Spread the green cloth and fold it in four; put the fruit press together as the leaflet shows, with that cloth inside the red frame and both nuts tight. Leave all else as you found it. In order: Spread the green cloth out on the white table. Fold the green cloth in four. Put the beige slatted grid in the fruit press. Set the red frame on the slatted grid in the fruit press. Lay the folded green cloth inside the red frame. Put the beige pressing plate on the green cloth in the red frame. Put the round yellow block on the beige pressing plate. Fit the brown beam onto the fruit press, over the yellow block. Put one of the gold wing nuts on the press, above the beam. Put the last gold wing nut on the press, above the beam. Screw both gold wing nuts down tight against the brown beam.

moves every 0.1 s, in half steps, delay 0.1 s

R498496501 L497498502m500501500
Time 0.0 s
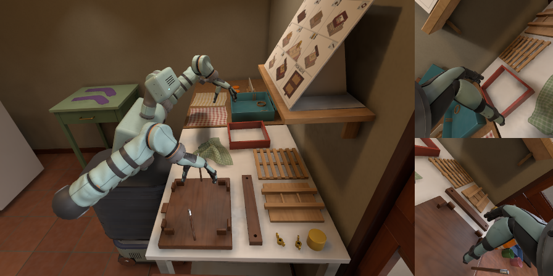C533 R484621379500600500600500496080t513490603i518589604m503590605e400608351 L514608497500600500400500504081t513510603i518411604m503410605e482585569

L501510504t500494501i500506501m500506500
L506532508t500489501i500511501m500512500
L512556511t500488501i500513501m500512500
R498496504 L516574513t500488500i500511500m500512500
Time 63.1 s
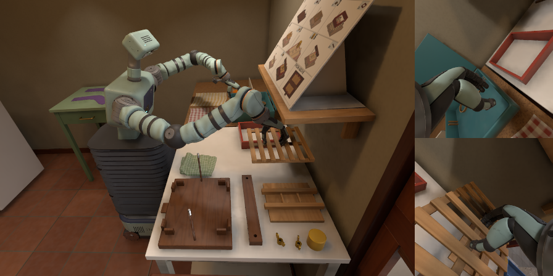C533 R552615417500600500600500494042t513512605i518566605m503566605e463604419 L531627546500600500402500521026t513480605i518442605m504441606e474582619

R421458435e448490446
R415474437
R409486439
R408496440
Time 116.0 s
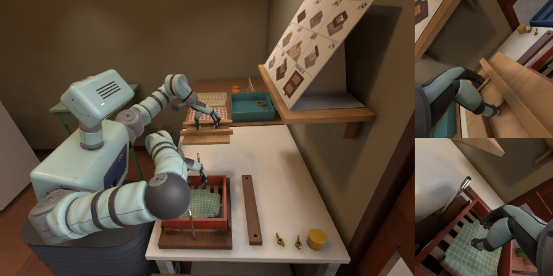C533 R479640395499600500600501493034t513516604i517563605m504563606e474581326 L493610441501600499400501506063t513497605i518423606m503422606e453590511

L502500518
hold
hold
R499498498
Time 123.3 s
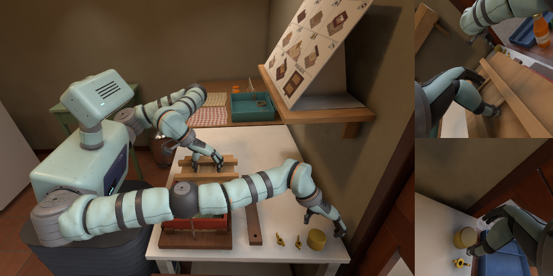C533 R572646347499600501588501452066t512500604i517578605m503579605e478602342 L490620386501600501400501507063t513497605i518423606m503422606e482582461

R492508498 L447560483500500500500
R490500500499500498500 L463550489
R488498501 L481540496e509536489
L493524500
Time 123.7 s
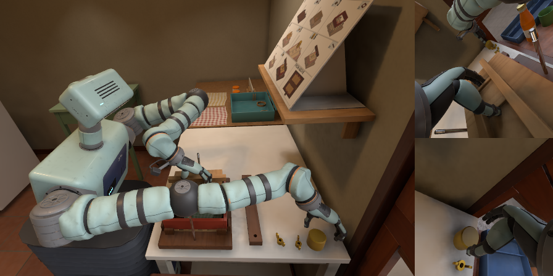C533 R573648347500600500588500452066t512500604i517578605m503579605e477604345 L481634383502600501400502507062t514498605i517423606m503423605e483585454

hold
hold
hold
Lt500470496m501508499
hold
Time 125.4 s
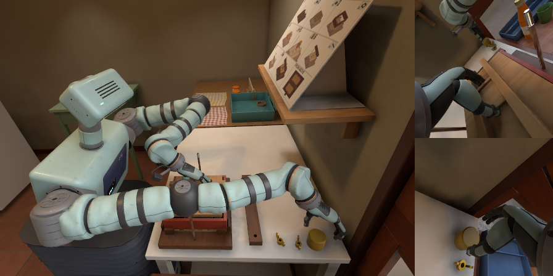C533 R573648347500600500588500452066t512500604i517578605m503579605e477604345 L481640384501600499400502507062t513497605i517423606m504422605e485592454

L498510501
hold
hold
hold
R488510501500490500500t500502500i500498500m500498500e504516453
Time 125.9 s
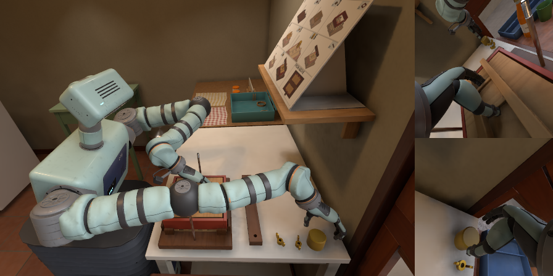C533 R573648347500600500588500452066t512500604i517578605m503579605e477604345 L481643384501600499400501507062t513497605i517423606m504422605e485594454

R488524501500480500500e506528428
R489528495500478500500
R491528497502480499500
R490522500502488499500
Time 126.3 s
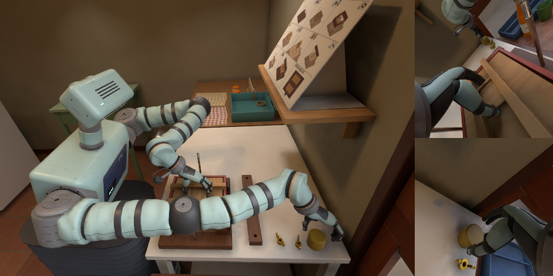C533 R572653347500600499593500462062t513502604i517577605m503577605e478608334 L481643384501600499400501507062t512497605i517423606m504422605e485594454

R493518500
R493508500
hold
R493498500
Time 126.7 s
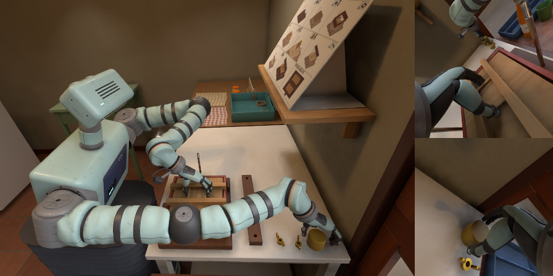C533 R572657347500600500595500467062t513502604i517577605m503577605e478610331 L481643384501600499400501507062t512497605i517423606m504422605e485594454

Rt500504500i500496500m500497500
Rt500510500i500491500m500491500
Rt500514500i500487500m500488500
Rt500513500i500488500m500488500
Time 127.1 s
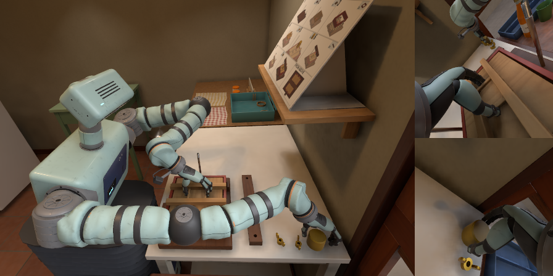C533 R572658347500600500595500467055t513506604i517573605m504574605e478611331 L481643384501600499400501507062t512497605i517423606m504422605e485594454

Rt500501500i500499500m500501500
Rt501506500i500497500m500502500
Rt501512499i500494499m500500499
Rt501514498i500492499m500497499
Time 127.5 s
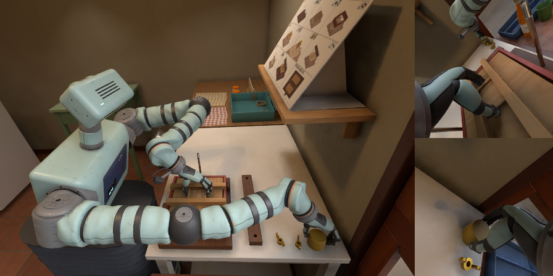C533 R572658347500600500595500467045t513511605i517568605m503569605e478611331 L481643384501600499400501507062t512497605i517423606m504422605e485594454

Rt501514498i500489499m500495499
hold
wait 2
R493474500 L497496499t501485500i500511501m500504500
R493448500 Lt501500500i500501500m500501500
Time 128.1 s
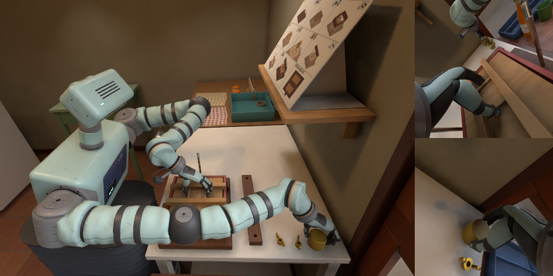C533 R572657347500600500595500467043t513512604i518568606m503567605e478611331 L481643384501600499400501507063t512497605i517423606m504422605e485594454

R491422501500498500500 Lt500501500i500499500m500499500
R488404501500496500500 Lt500501500i500499500m500498500
R485392503500494500500 Lt500501500i500498500m500497500
R482390502500494500500 L497494502t500502500i500497500m500497500
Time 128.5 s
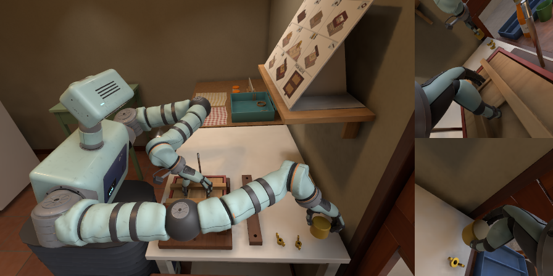C533 R571640347500600500595500469043t513512604i518568606m503567605e478604329 L481643384501600499400502507067t513500605i517421606m504420605e485594454

R469400512500494500500 L499478503t500505500i500495500m500495500
R452416518500492500500e491464462 L503462505t500505500e498490511
R430436526500492500500e487474443 L520462515500502500500m500498500e499506530
R412454534501492502500e485486435 L539472529500504500500e497526553
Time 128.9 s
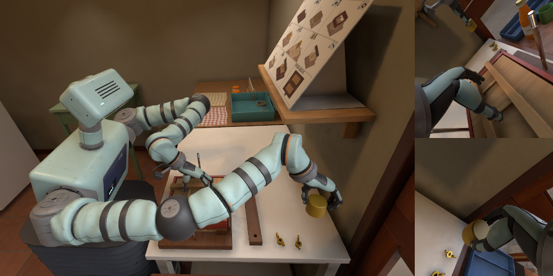C533 R564620351501600500597499475043t513512604i518568606m503567605e477594323 L482637384501600499400501507078t513505605i518415606m503416605e484592455

R399476540501492502500e484492441 L559478544500506500500e496544568
R396490543499494503500 L575480553500508500500e491554574
R394496544499494503500 L581482558502508499500e487554570
R391498543499492503500 L582482560502506499500e485550559
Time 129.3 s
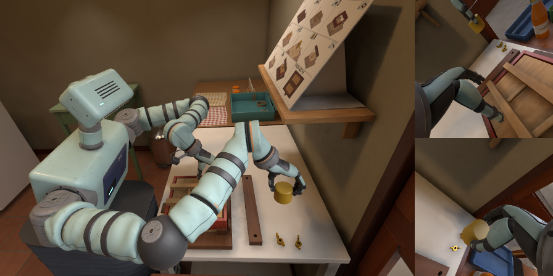C533 R542615359501600500598499480043t513512604i518568606m503567605e472591309 L497633394500600499401501512078t513506605i517415606m503415605e483599469

R393502542499494503500 L580480556502506499500e484546550
R393504542501494502500 L580480556502508499500
R391506543502492503500 L577482556502508499500
R394510544501494504500 L571484551502506499500
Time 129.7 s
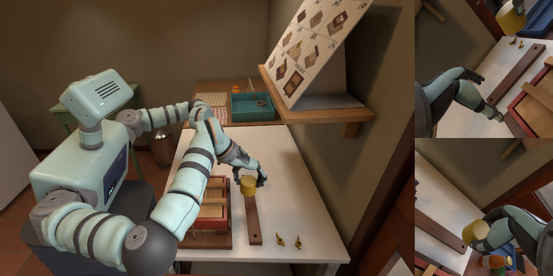C533 R519616368502600500599498485043t513512604i518568606m503567605e469586303 L515629408500600500402500517078t513506605i517415606m503415605e479608481

R396514543499494503500 L555486537501506497500
R396518543499494503500 L538490527
R396518540501494504500 L519492514
R401520539502494503500e506478530 L504494502500500500500
